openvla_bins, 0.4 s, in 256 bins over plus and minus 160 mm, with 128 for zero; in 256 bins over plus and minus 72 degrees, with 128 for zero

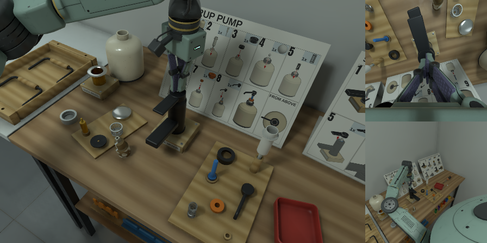R -6 -92 636, -6 68 73, -67 -56 48, 0. Camera 589, 5 -68 -73

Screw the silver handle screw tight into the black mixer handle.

129 130 126 124 176 179 0
